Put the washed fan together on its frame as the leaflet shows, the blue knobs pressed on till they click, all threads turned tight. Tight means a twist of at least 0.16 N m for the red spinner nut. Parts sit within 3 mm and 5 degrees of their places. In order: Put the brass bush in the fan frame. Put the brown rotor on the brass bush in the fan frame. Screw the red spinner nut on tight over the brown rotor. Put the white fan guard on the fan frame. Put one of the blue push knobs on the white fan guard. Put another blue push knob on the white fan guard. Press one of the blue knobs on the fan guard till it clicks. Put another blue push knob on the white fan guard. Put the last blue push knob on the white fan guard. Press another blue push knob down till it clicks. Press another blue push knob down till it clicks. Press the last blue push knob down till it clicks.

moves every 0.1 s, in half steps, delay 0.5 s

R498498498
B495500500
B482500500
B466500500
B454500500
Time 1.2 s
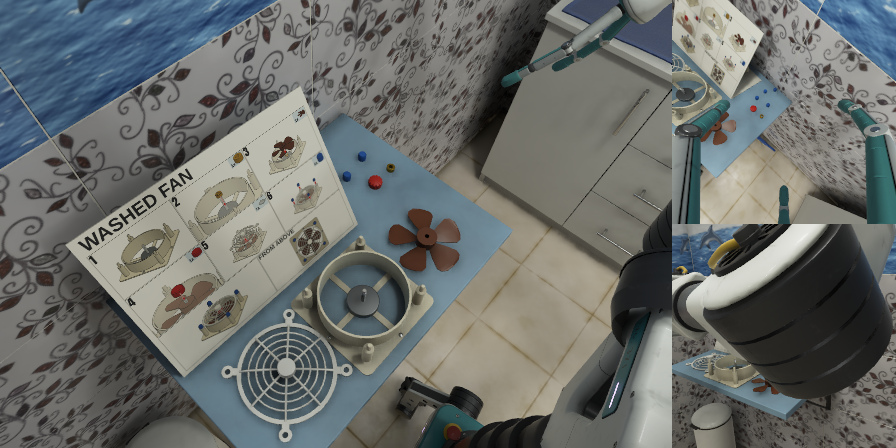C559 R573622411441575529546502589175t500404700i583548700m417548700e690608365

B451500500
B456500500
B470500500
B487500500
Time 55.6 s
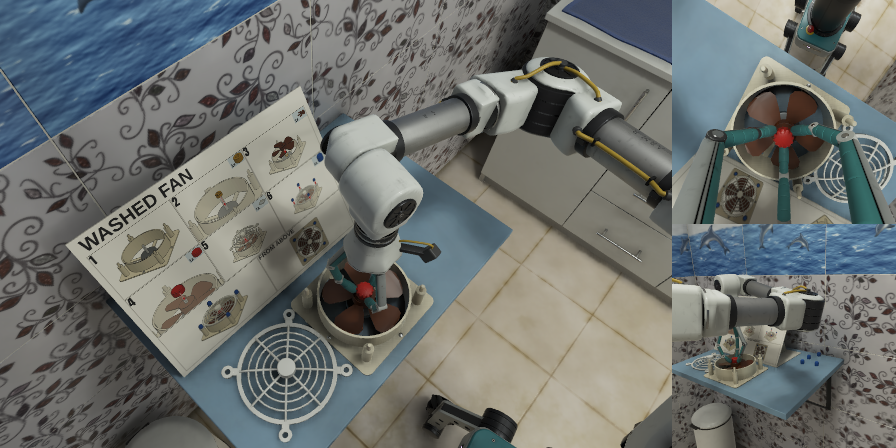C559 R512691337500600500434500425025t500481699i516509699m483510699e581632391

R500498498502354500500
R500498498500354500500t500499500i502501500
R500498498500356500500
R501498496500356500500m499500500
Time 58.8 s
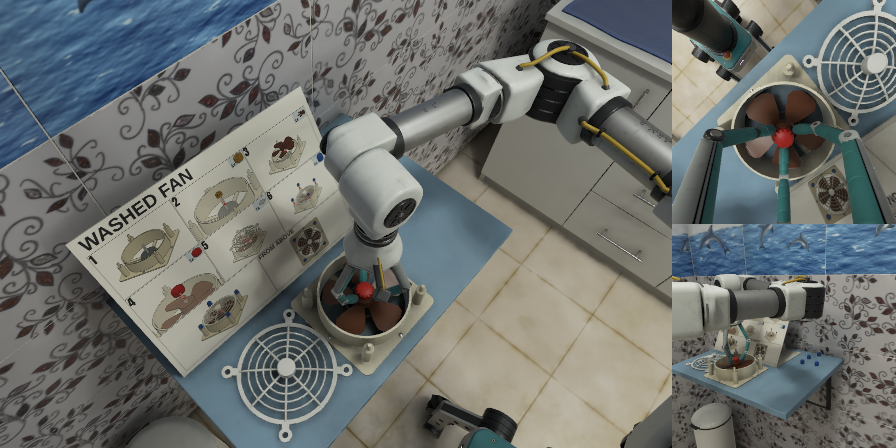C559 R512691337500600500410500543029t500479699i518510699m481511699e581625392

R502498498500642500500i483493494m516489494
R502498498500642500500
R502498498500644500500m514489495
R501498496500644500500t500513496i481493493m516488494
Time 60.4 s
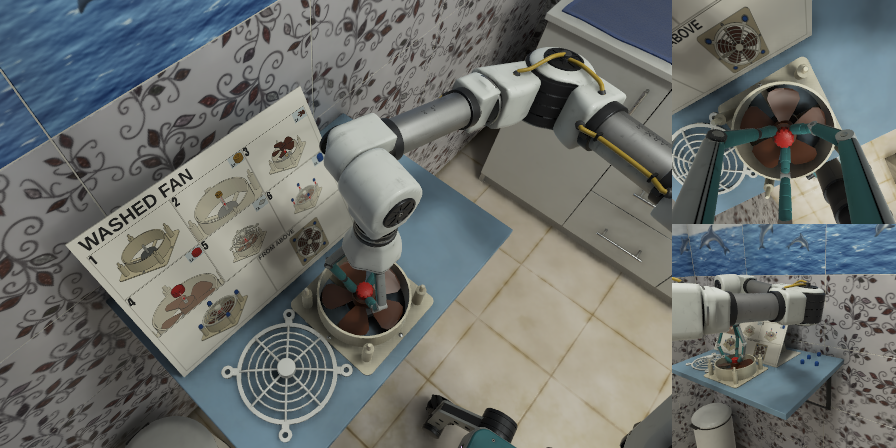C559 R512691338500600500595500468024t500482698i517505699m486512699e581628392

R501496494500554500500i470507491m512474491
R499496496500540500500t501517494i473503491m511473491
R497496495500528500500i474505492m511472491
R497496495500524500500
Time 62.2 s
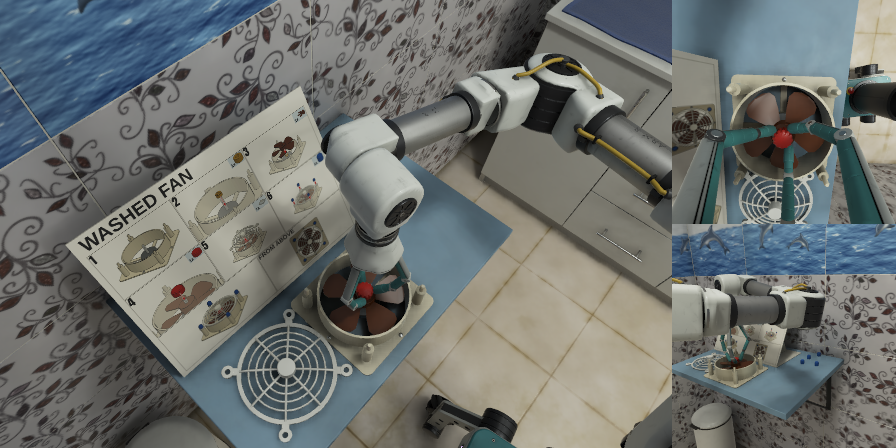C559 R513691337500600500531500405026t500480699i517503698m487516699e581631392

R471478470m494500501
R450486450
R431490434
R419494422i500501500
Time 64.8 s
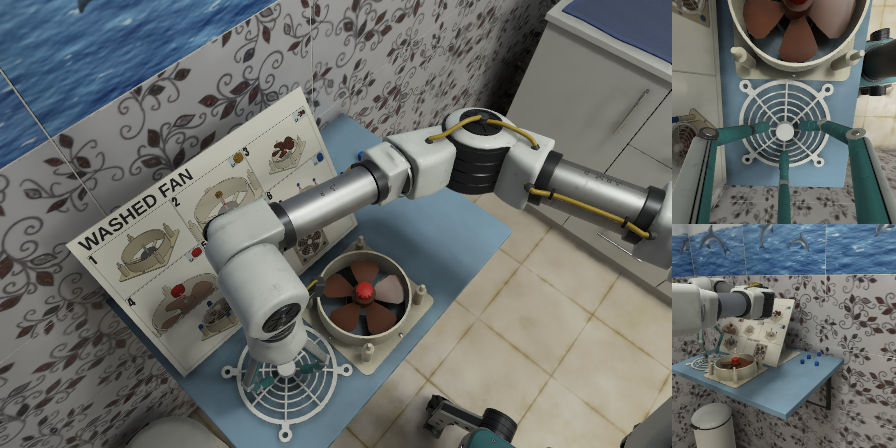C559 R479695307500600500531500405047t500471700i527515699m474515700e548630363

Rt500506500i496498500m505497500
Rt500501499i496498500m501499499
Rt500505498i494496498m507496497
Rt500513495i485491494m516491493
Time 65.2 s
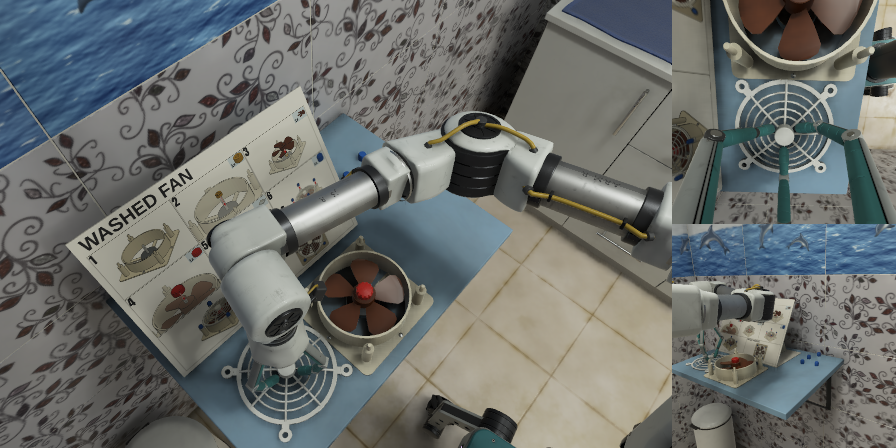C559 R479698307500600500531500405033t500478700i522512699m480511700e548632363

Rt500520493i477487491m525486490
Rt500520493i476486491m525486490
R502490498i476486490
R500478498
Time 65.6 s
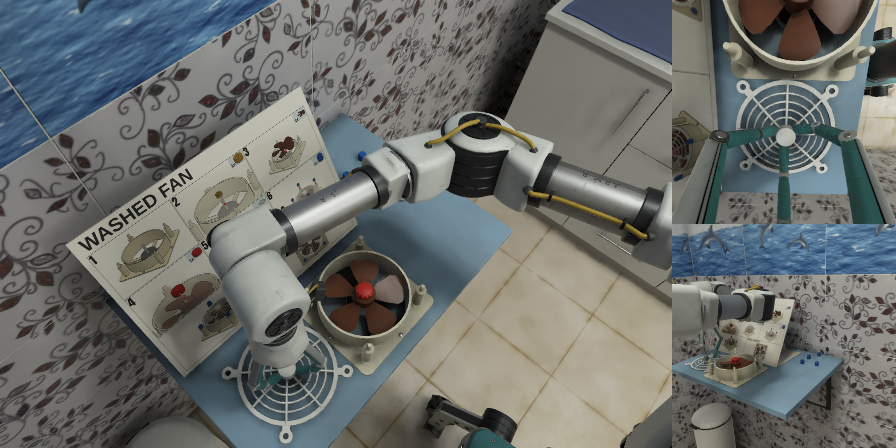C559 R479698307500600500531500405027t500482700i519511700m483510700e548632363

R500454498
R501426496
R504410501
R513406508
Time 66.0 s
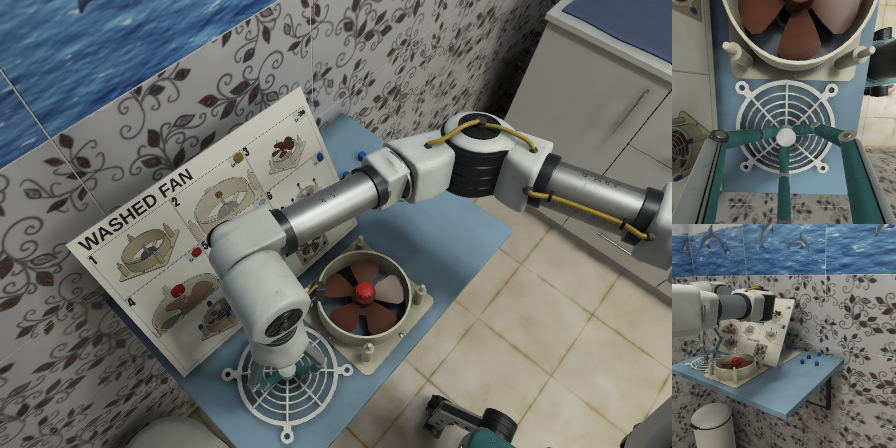C559 R479698307500600500531500405023t500484699i518511699m485509699e548632363

R530420526
R552436548e546452559
R575454569500498500500e567460579
R590470584
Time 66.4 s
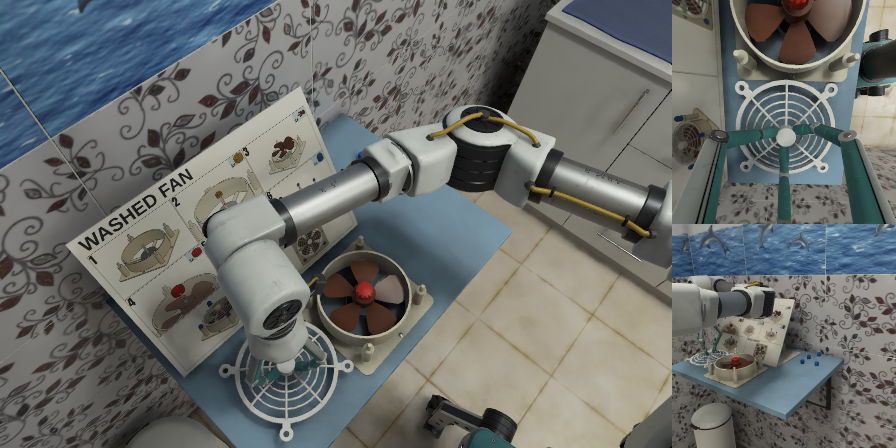C559 R479690307500600500531500405023t500484699i518511699m485509699e548629363

R596480587
R597488591
R592494584
R585504577
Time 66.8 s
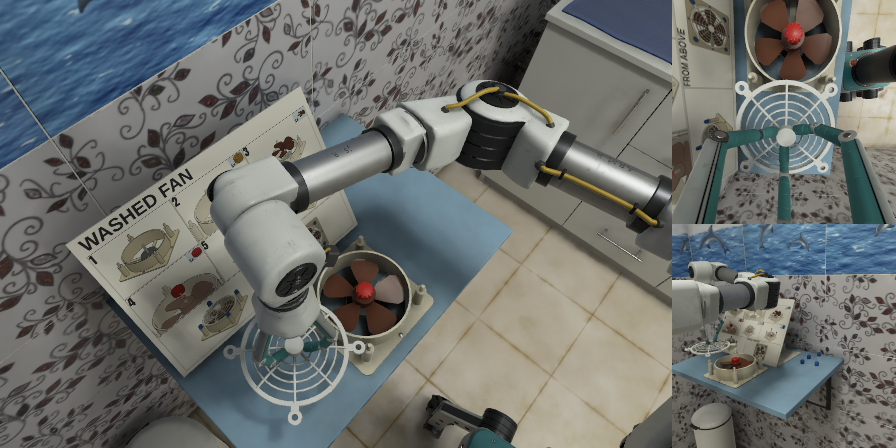C559 R484678312499600500531500405023t500484699i518511699m485509699e550622367

R566514559
R544526539
R523526518
hold
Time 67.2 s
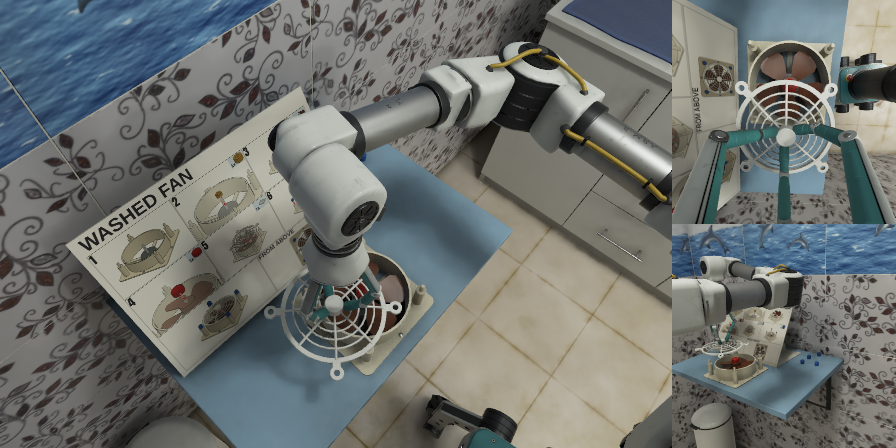C559 R498675325499600500532500405023t500484699i518511699m485509699e565618382

R502506498502500498500
hold
hold
hold
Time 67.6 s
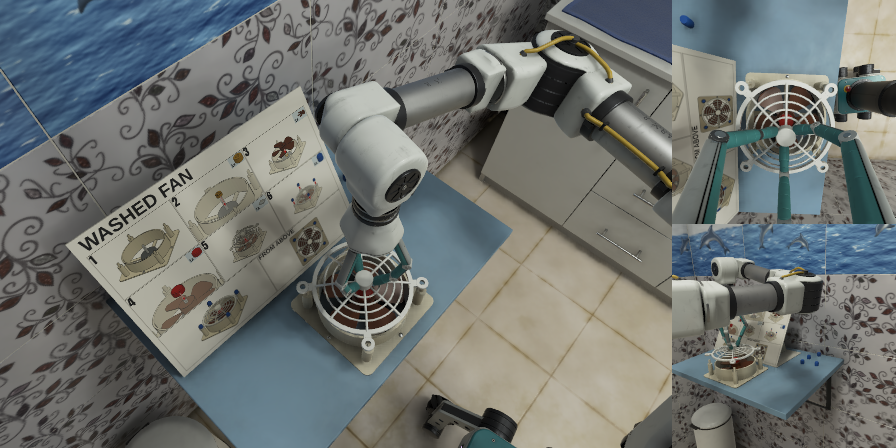C559 R511678337499600500532500405023t500484699i518511699m485509699e579620391

hold
R500498498498502500500
R500500500
R500506500
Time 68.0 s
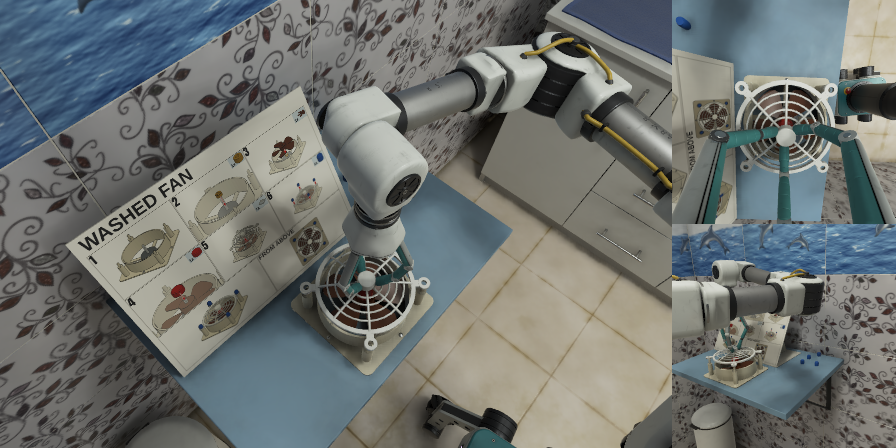C559 R511679338500600500532500405023t500484699i518511699m485509699e580622392

R500510500
R500512498
R501512496
R501512496
R501512496
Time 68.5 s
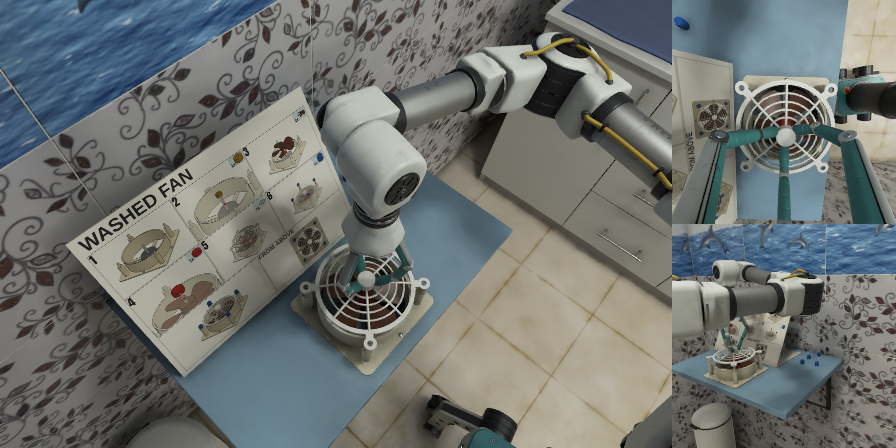C559 R511680338500600500531500405023t500484699i518511699m485509699e580622392

R500512498t500518494i475485489
R500512498
R500510498
hold
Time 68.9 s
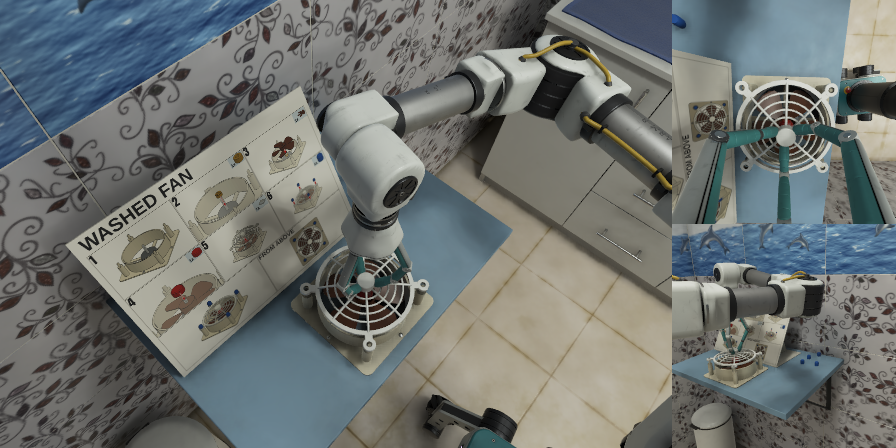C559 R511682338500600500531500405023t500484699i518511699m485509699e580623392

hold
hold
hold
R501500496t500509498i487493496m512493496
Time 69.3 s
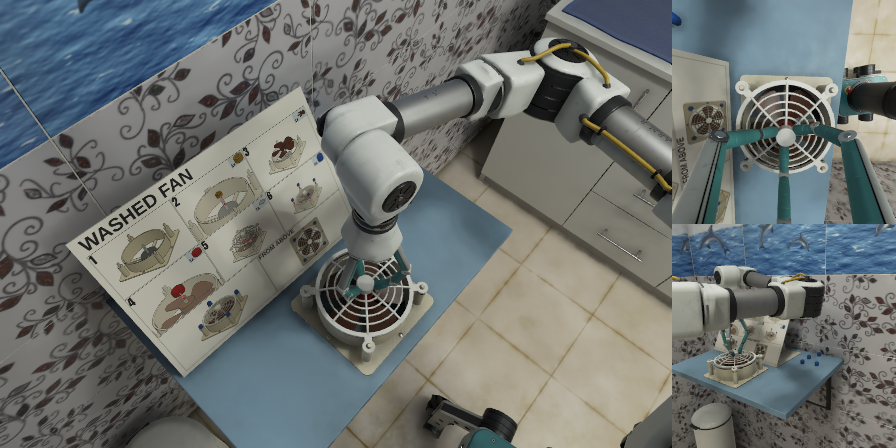C559 R511684338500600500531499405023t500484699i518511699m485509699e580624392

Rt500500501i500500501m500500501
Rt500499500i501500500m499500500
R500500498t500499499i501501499m499501499
Rt500498499i501501499m499501499
R500496498
R502484498503496505500t500499500
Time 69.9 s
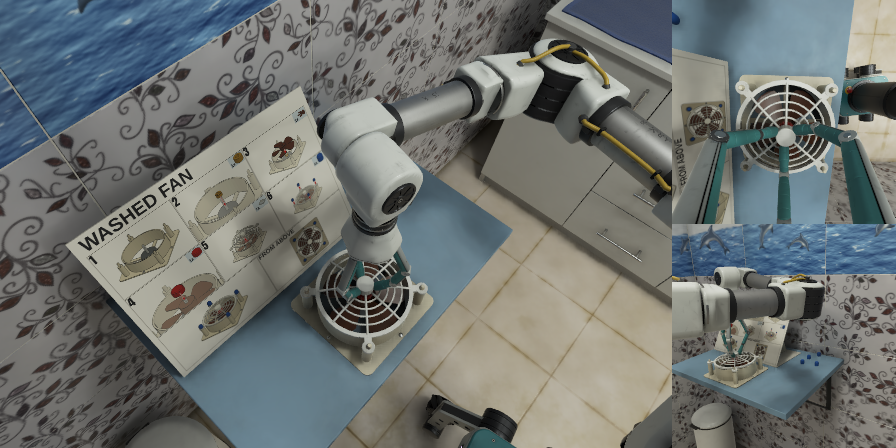C559 R511685338500600500531500405023t500484699i518511699m485509699e580625392

R504470501508492512500
R507462520515484519500i500499500
R510464543520478526500t500499500i499499500m499500500
R513478576525474529500t500498500
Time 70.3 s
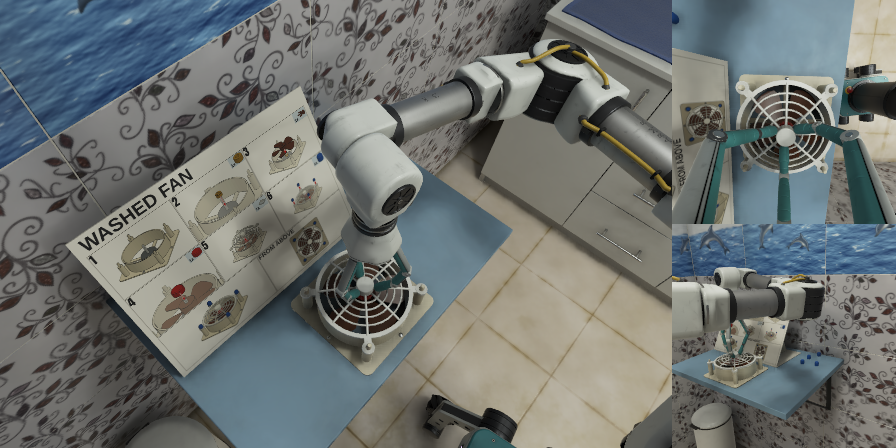C559 R511685338500600500531500405028t500482699i520512699m483510699e580625392

R516492603527472529500
R517508619529472530500
R516518625529472528500t500499501e634504537
R516526625531472528500e633508527
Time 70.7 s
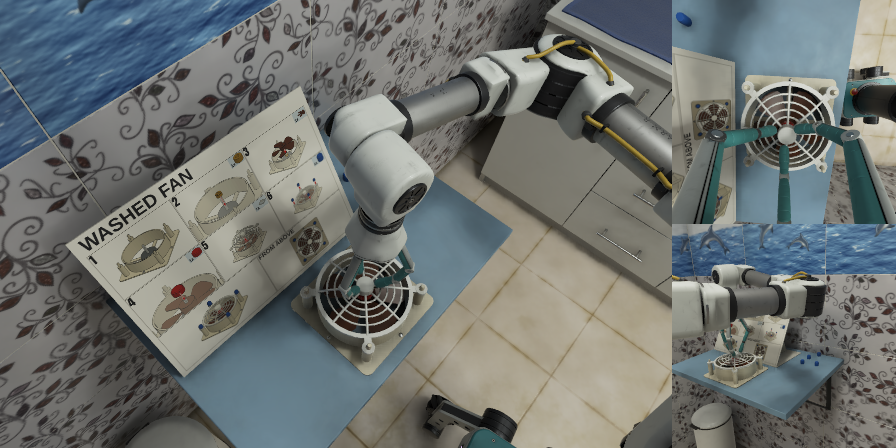C559 R511682339495600503535505406030t500481699i520512699m482511699e582623393

R516528625534474527500
R514532623534476527500
R510534622536476525500
R501534618536476525500
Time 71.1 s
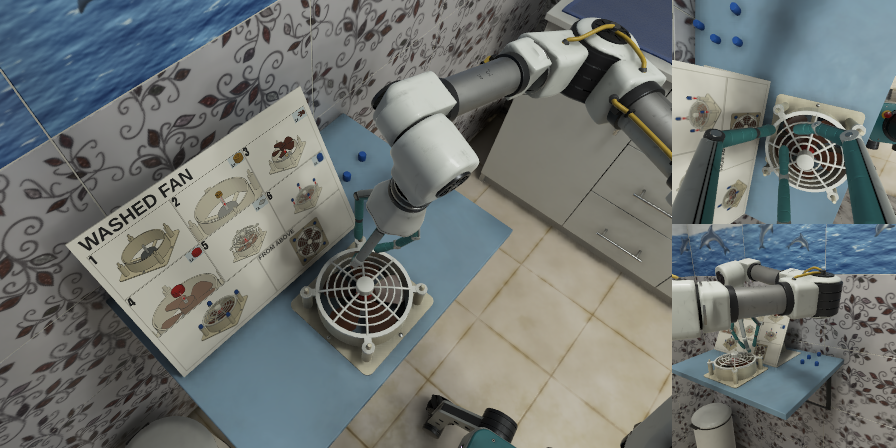C559 R512680355477596515546525415030t500479699i519511699m481511699e597621399

R488536612538478523500
R473534601538478523500
R465534589538480523500e538518495
R470534564535484519500
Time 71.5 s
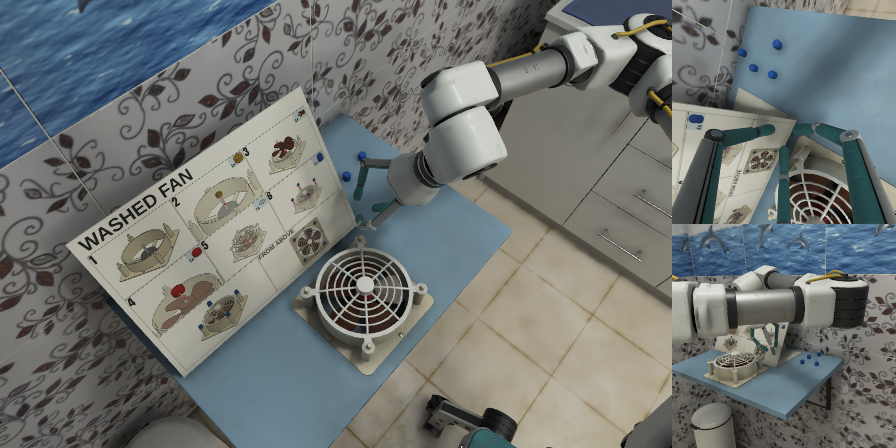C559 R513684375461589526553544427031t500478700i519511699m481511699e619622403

R479532539528488515500
R489522516517492509500
hold
hold
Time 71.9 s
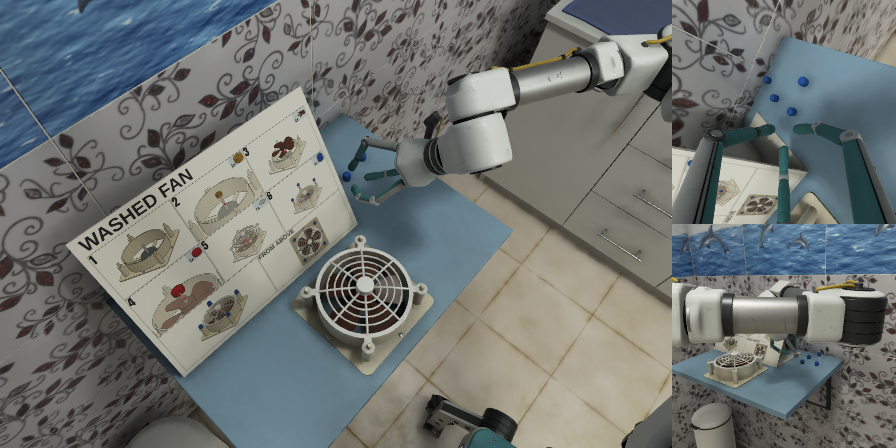C559 R511690398444574538553567448031t500478700i519511699m481511699e634626403

hold
hold
hold
hold
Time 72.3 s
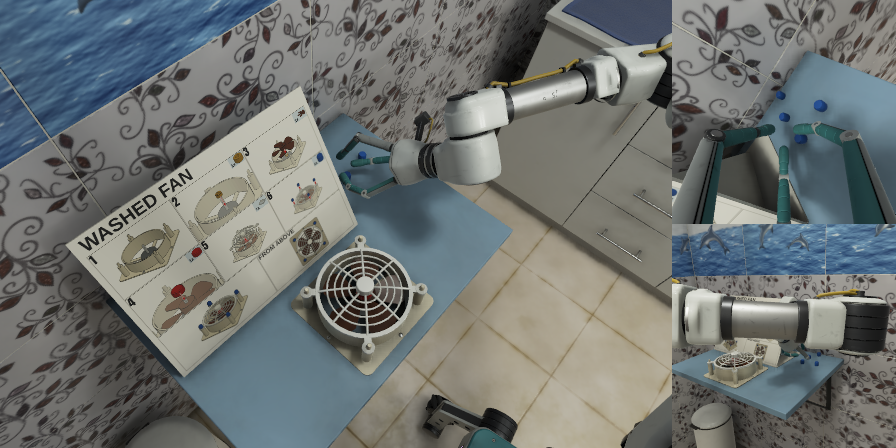C559 R506694407435562544550578464031t500478700i519511699m481511699e636629402

R500496498
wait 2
R500498498502500500500
R500502498
R500516498
R500528498
R501532496
R501526496
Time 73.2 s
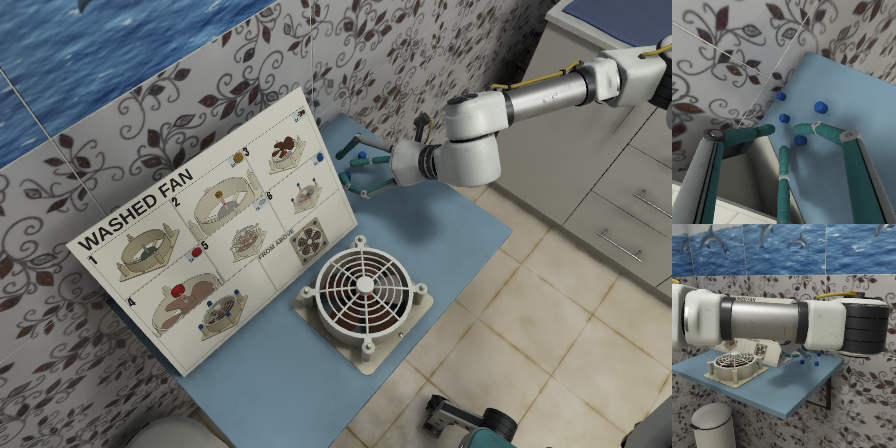C559 R506695408433560544550580466031t500478700i519511699m481511699e637629402

R501514496
hold
hold
hold
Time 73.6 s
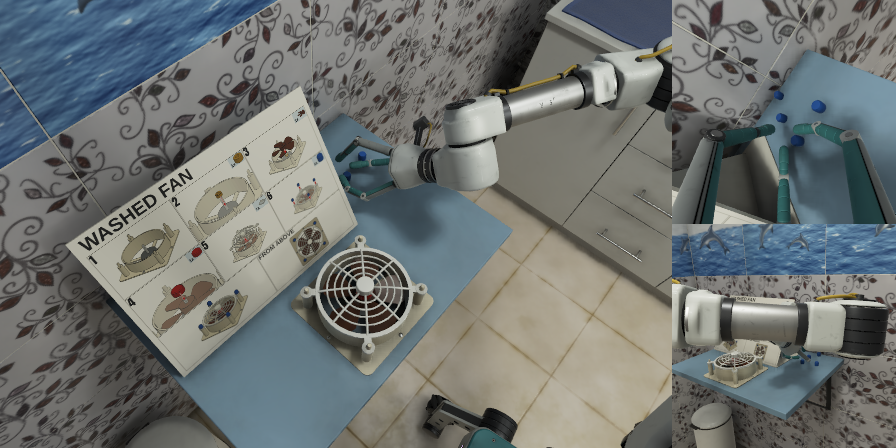C559 R506698408433560544550580467031t500478700i519511699m481511699e636630402

R500498498
hold
Ri496498501m505498501
hold
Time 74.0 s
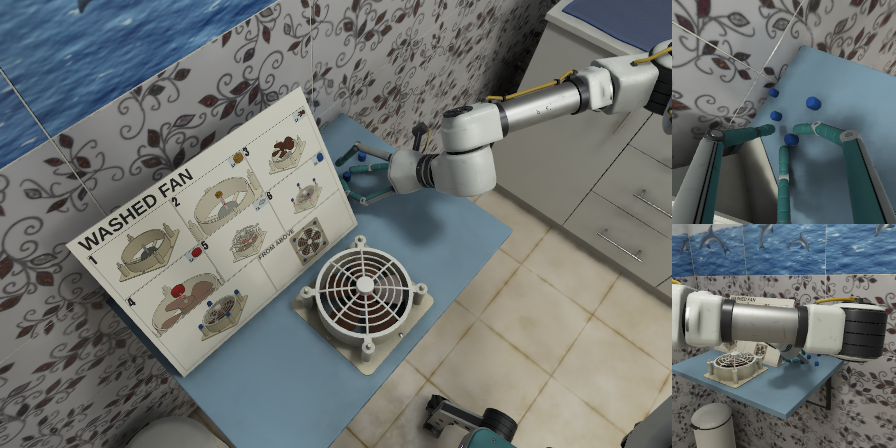C559 R506701408433560544550580467031t500478700i519511699m481511699e636632402

Ri496497501m505497501
Ri494496500m506496499
Ri494496499m507496499
Ri493496499m508496498
Ri491497498m508497498
Ri491498498
Rm507500498
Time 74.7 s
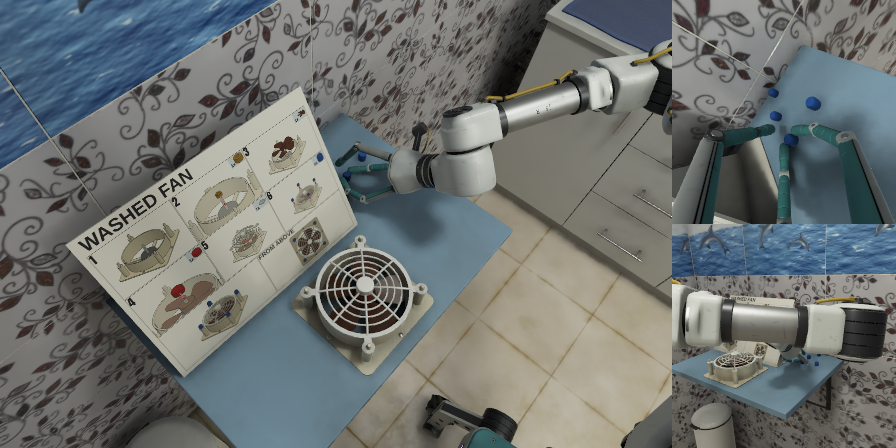C559 R506701408433560544550580467025t500478700i516509700m486509700e636632402

hold
hold
R501482494498494498500
R504466489499488496500
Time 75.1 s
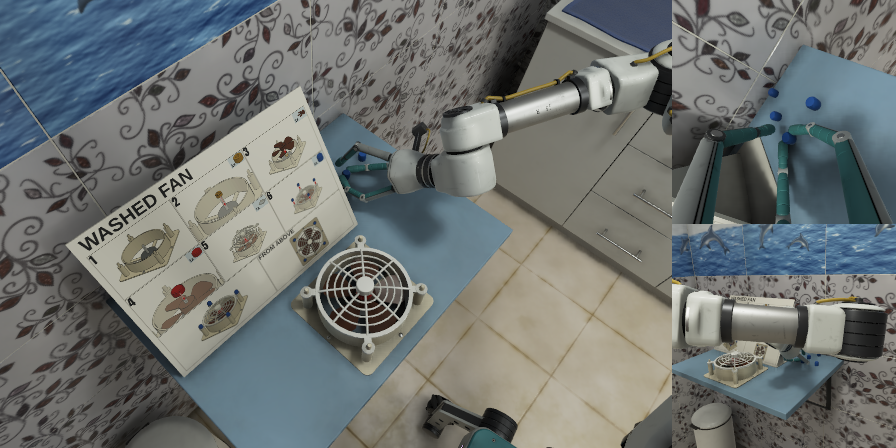C559 R506701408433560544550580467021t500478700i514506701m488505700e636632402

R516446470498478491500
R529438444498472489500
R538438415496466487500
R546444395496464489500e554466492
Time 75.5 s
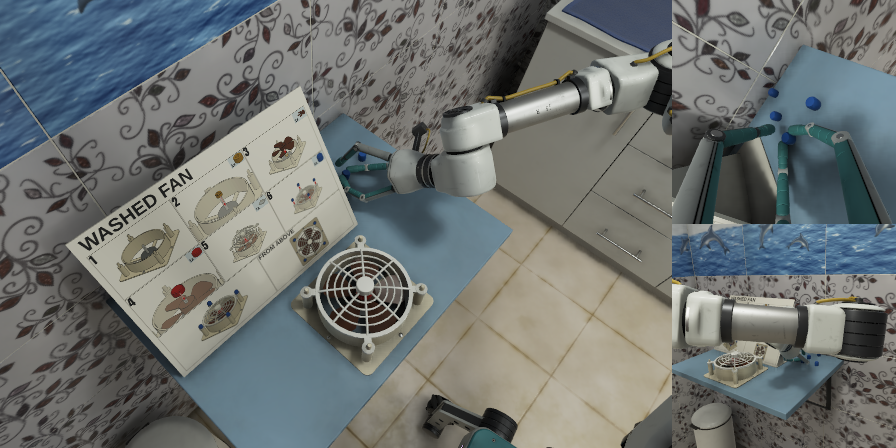C559 R506701408433560544550580467020t500478700i514506701m488505700e636632402

R552452384496462489500e555470490
R555460378496462491500e555476488
R553466376495460493500e555482488
R550470373497460495500
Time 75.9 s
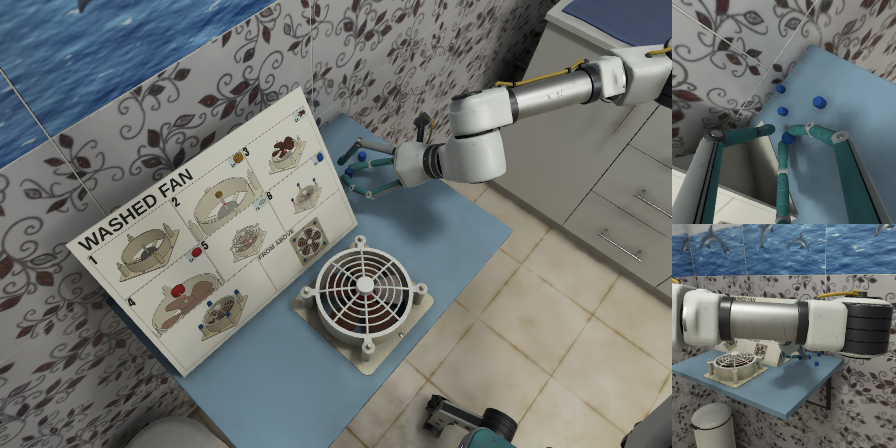C559 R508695404432563537556578471020t500478700i514506701m488505700e640628402

R538472371496460497500
R525474366496462499500
R506474367496462501500
R490476366498462502500
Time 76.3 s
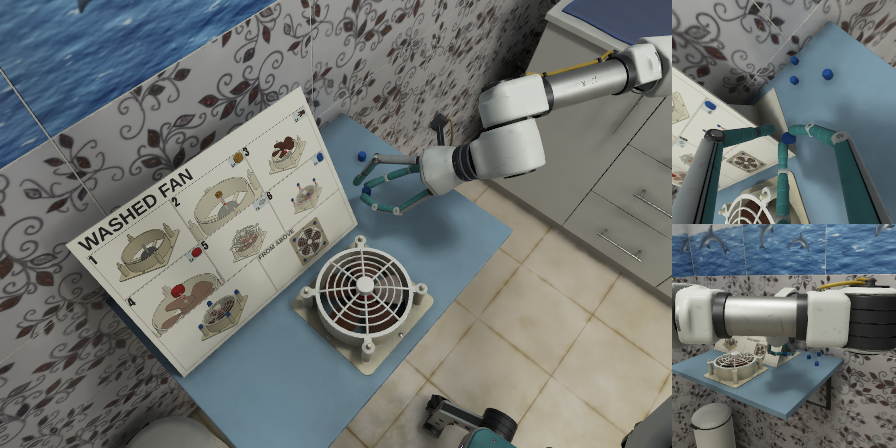C559 R516687385430568521566573482020t500478700i514506701m488505700e648623401

R476476367497460504500
R467480368497460506500e424502514
R465484368497462508500
R465492368496462509500
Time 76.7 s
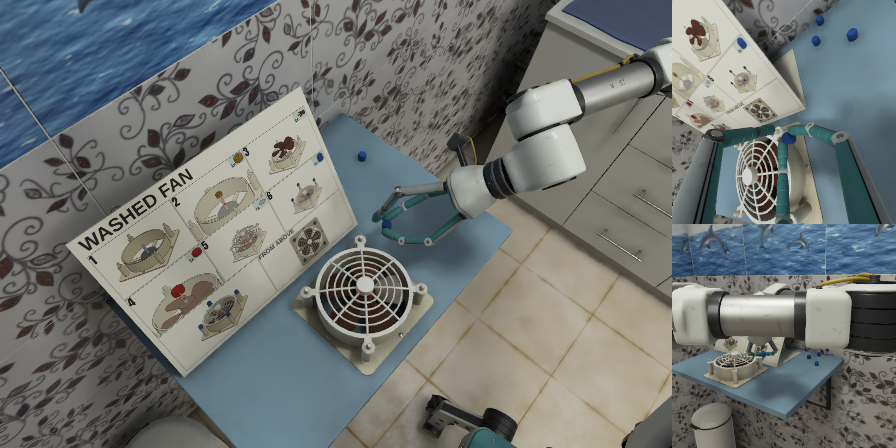C559 R523682363428570504570572496020t500478700i514506701m488505700e653621399

R468502376496464511500
R473516393498464512500
R482528423498470512500e465526500
R490534453498476512500e494520499
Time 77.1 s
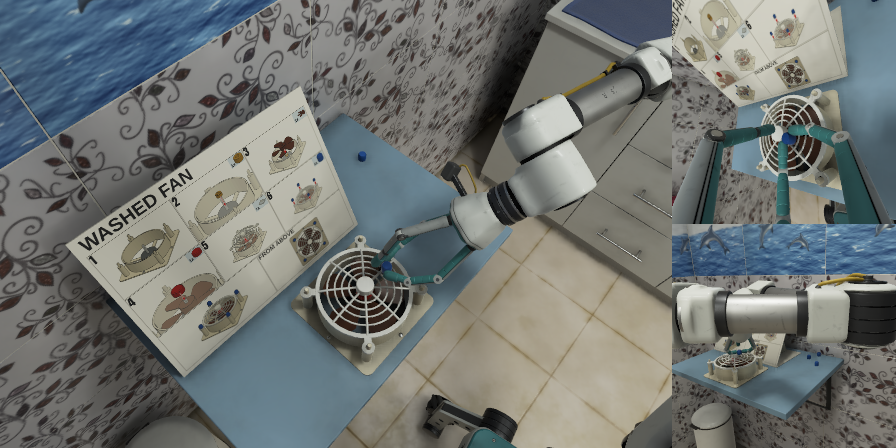C559 R520678340428568487568573510020t500478700i514506701m488505700e642622402

R496528479
hold
hold
hold
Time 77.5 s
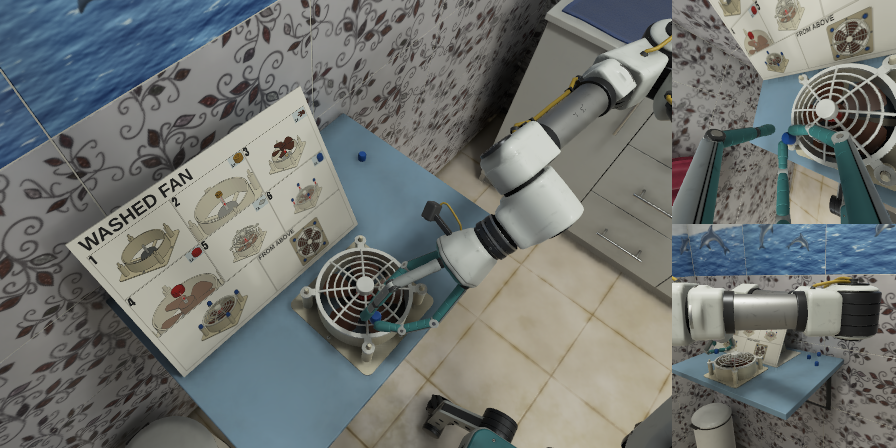C559 R514678319429564471560577522020t500478700i514506701m488505700e627625403

hold
hold
hold
R501498494
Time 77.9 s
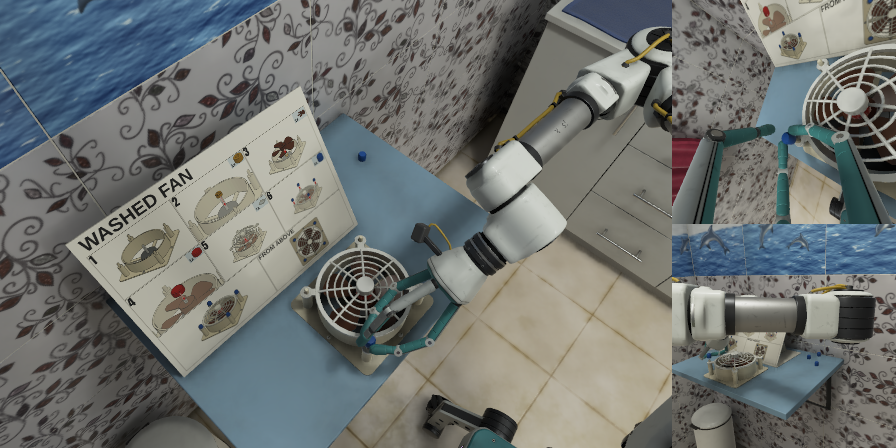C559 R513683313429560463553580528020t500478700i514506701m488505700e625627403

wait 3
R501500496
hold
R499504494500498498500
R499506494
R499510496
R501512496
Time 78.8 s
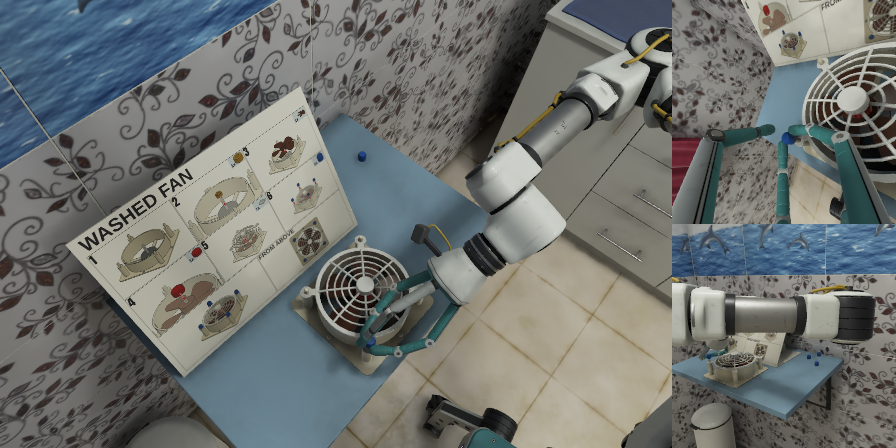C559 R513683313429560463553580528020t500478700i514506701m488505700e625628403

R500514498
R500514498
R500510498
R501504496
hold
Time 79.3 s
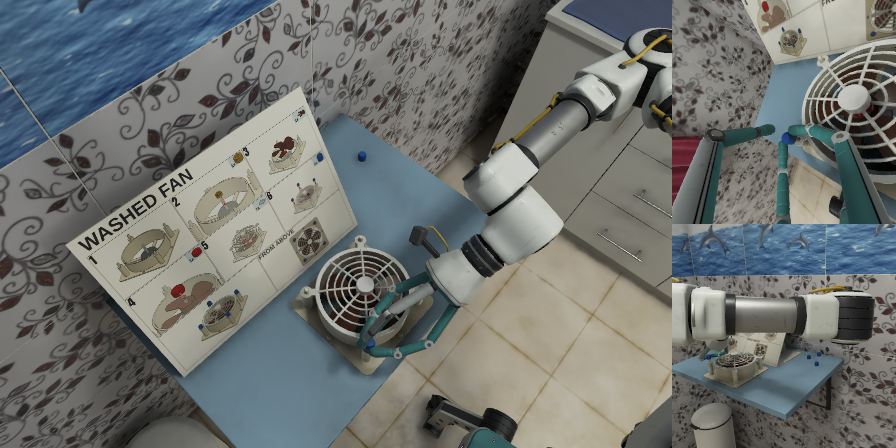C559 R513684312430561462554580528020t500478700i514506701m488505700e624628403

hold
R501500496i496500499m504499499
R501502496i499500500m501500500
Rt500499500i501500500m499500500
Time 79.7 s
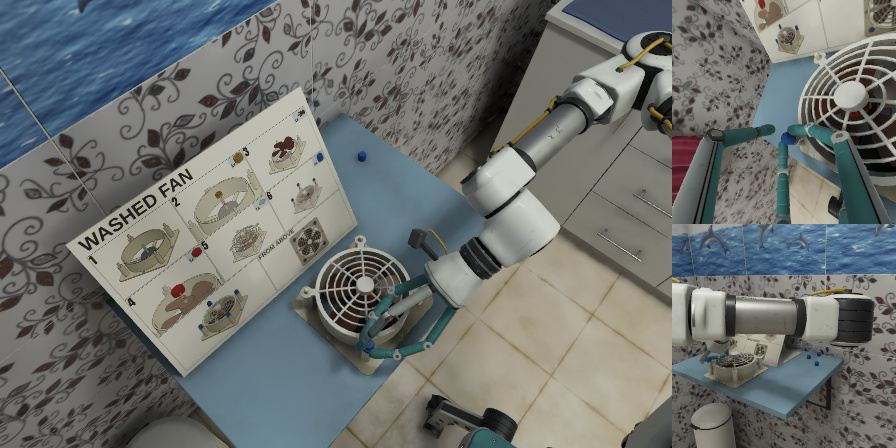C559 R513686312430561462554580528020t500478700i513505700m488505700e624629403

Rt500498500i501501500m498501500
Rt500497500i501502500m498502500
R501496496t500497500i502502500m497502500
R501482496502506498500t500497500i503502500m497502500
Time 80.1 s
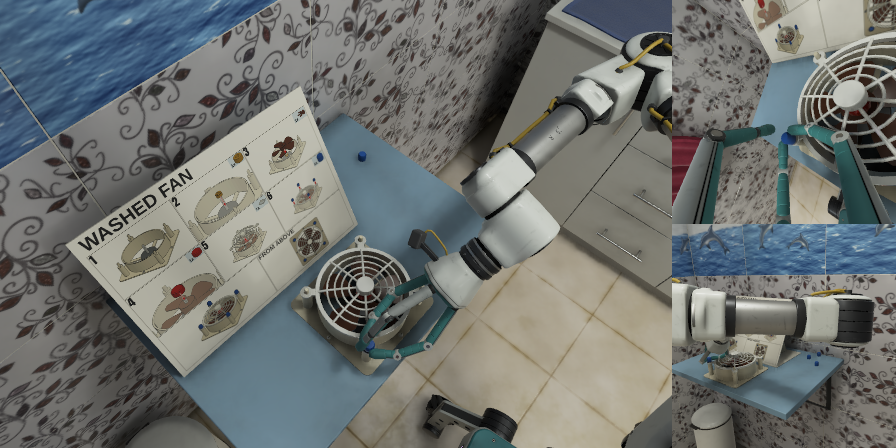C559 R513687312430561462554580528020t500478700i514505700m488506700e624629403

R500468502503510496500t500500499i505504500m495504500
R500456522503518494500t500503500i503504499m496503499
R501454549502524490500t500504500m498502499
R503460582502528490500
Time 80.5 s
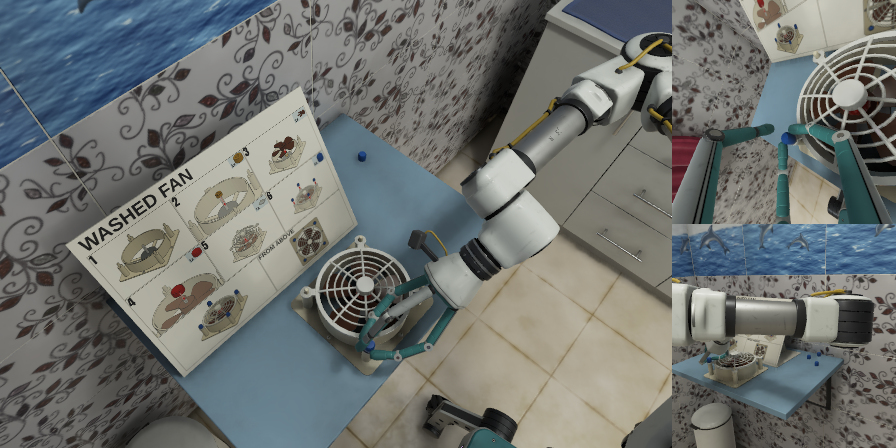C559 R513687312430561462554580528024t500476700i515506701m486506700e624630403

R505472607502530490500e571470499
R504484623501530492500e580474494
R502494631501530492500e582478495
R502500631503530494500
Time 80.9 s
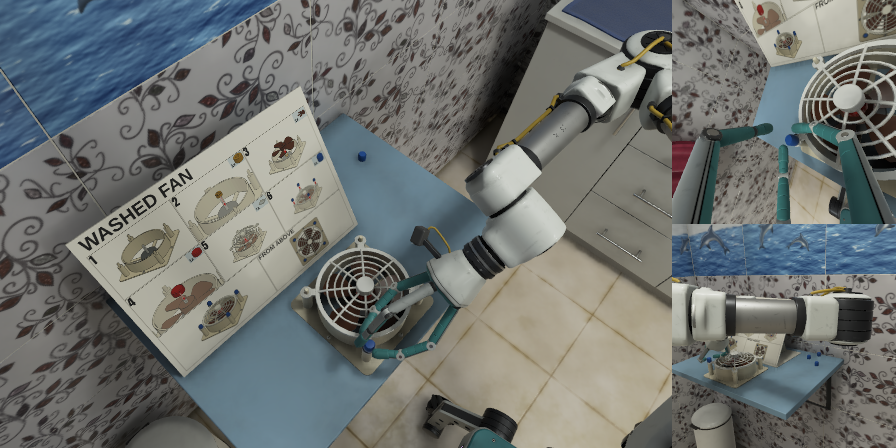C559 R513684314429562466556578526033t500475699i520510700m481510700e623628403

R502504631503530494500i499500500
R502508631503532496500
R502508631502532498500
R502510631502532498500
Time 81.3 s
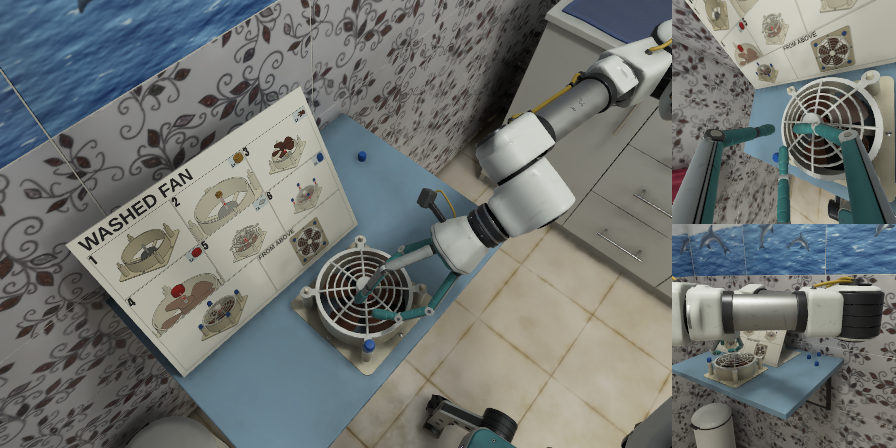C559 R513679328428566477563575518032t500478700i520511700m481511699e632623403

R502508631504532501500
R502510631504532501500
R502510631504532503500
R502512631502532502500e523496494
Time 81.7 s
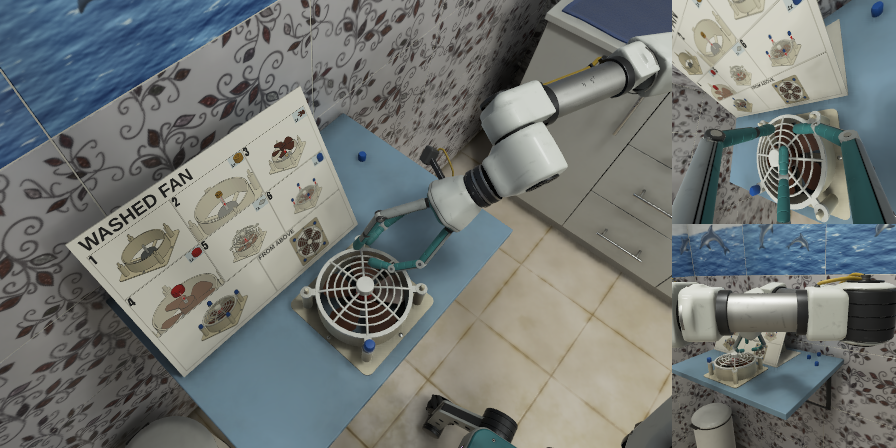C559 R513680354428569491569573506031t500478700i519511700m481511699e643622402

R502516631503532505500
R503520629503530507500
R503526625503530507500
R503536614502530509500
